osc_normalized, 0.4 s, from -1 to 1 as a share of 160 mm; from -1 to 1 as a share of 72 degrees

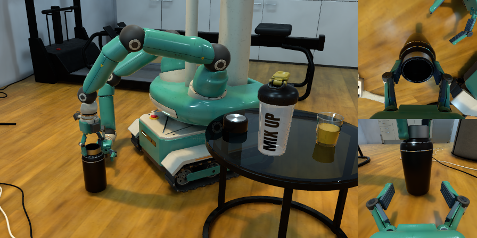R 485 -42 87, 47 88 -4, 88 -47 0, 96. L 530 41 182, -1 0 -100, -96 -28 0, 63. Camera 829 1349 846, -43 -82 -38, -89 46 1

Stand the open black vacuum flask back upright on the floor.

[0.000, 0.000, 0.000, 0.000, 0.000, 0.000, -1.00, 0.247, 0.066, 0.120, -0.002, 0.000, 0.117, -0.01]
